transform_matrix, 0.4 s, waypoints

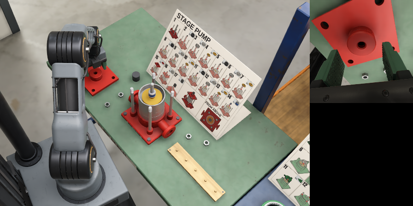R 286 417 75, 1 1 -100, 100 -1 1, 64. Base. Camera 45 -479 1254, 27 46 -85, 88 -48 2
matrix: 0.010 1.000 0.007 0.286 1.000 -0.010 0.006 0.417 0.006 0.006 -1.000 0.075; gripper: 0.064
base: 0.000 0.000 0.000

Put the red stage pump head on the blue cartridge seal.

matrix: 0.002 1.000 0.003 0.288 1.000 -0.002 0.015 0.420 0.015 0.003 -1.000 0.033
